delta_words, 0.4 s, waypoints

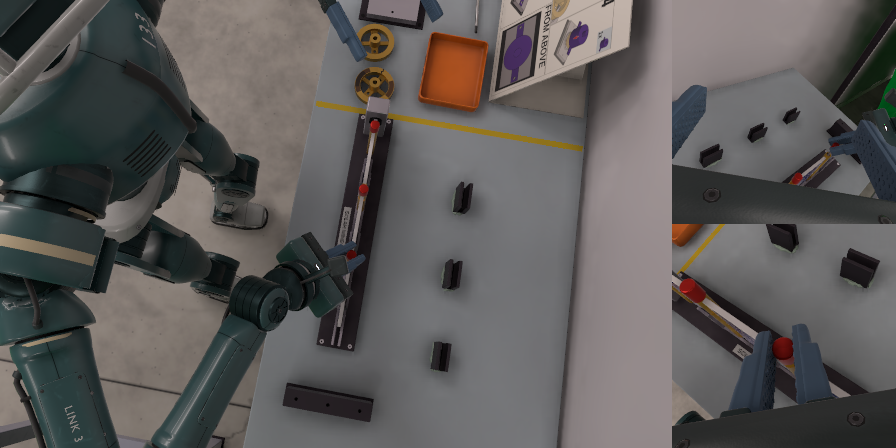R 28 884 146, 60 68 42, 57 0 -82, 14. L 80 660 402, 49 29 -82, -83 -11 -54, 110. Base. Camera 1070, 0 98 22, 100 0 0

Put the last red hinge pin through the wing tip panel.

R left 1 down 22 tipaway 0 close 14 L right 0 B500500500
